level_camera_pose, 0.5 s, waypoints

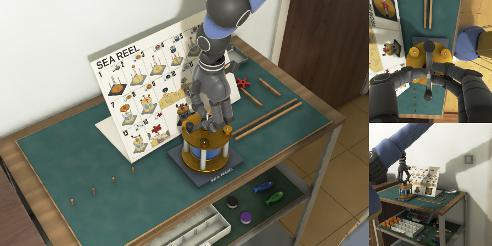R 68 874 850, 0 100 0, 57 0 -82, 11, tips 0 -23 159, 15 10 162, -15 12 161. Base. Camera 1039, 1 72 69, 100 -1 0
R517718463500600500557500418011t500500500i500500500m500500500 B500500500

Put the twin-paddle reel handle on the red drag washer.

R517718463500600500556500417024t500493500i500508500m500508500
